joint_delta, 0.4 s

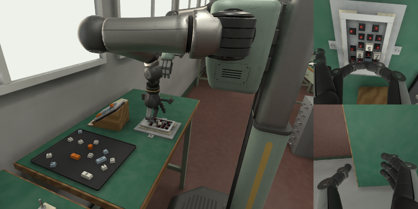R joints 125 65 -124 126 -80 10 59, 415 -334 172, -1 0 -100, 1 100 0, 72, tips 0 -45 145, 23 44 147, 0 44 147, -23 44 147. L joints 90 16 -110 121 -71 -11 103, 356 30 37, 0 -4 -100, 1 100 -4, 0, tips 0 9 129, 23 -96 135, 0 -5 131, -23 -91 138. Torso joints 708. Base. Camera 51 759 479, 33 -85 -41, -93 -38 3

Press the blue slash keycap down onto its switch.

R499499500498500500499500t500500500i500500500m500500499r500501501 L487498491489507487490500t500497498i500508505m500506496r500506504 B500500500
